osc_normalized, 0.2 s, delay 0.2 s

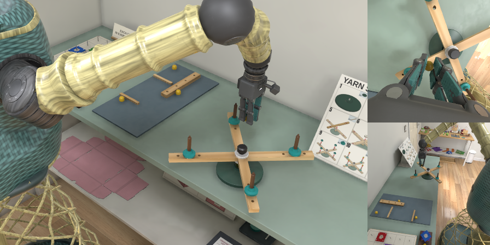R 715 -335 180, -1 0 -100, -98 -22 1, 17. Base. Camera -237 -1224 1109, 49 63 -60, 80 -60 2

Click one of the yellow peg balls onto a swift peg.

[0.148, -0.240, 0.056, 0.000, 0.000, 0.000, 1.00, 0.000, 0.000, 0.000]
